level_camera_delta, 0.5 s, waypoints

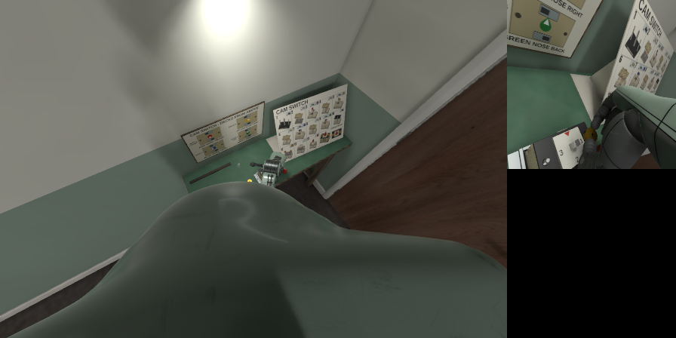R 115 894 467, 1 100 2, 41 -3 91, 9, tips 22 36 129, 24 76 131, 8 53 89, -13 48 79. Camera 965, 0 89 45, 100 0 0

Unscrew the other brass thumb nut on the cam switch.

R500500501500448500491t501509495i502488495m500500493r500500494
